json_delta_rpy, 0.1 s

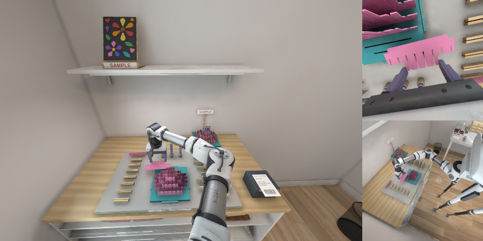R 800 119 72, 0 0 -100, -4 100 0, 79. Base. Camera 261 -4 654, 87 -3 -49, -4 -100 0

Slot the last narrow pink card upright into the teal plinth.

{"arm": {"position": {"x": -1.6, "y": 19.5, "z": 1.4}, "rotation": {"roll": 0.0, "pitch": 0.0, "yaw": -2.4}, "grip": 0.70}}
